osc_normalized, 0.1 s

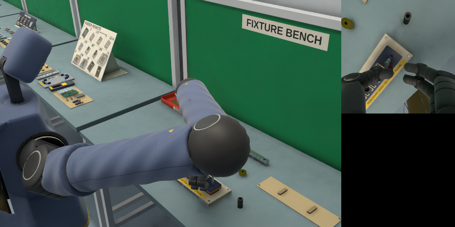R 538 -305 68, 1 1 -100, -75 -67 -1, 21, tips 0 -22 155, 15 22 160, -15 22 160. Base. Camera -38 -1177 927, 41 77 -49, 87 -50 -5

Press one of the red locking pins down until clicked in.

[0.010, 0.003, -0.019, 0.000, 0.000, 0.000, 0.67, 0.000, -0.006, 0.012, 0.000, 0.000, 0.000, 0.000, 0.000, 0.000, 0.000, 0.000, 0.000]
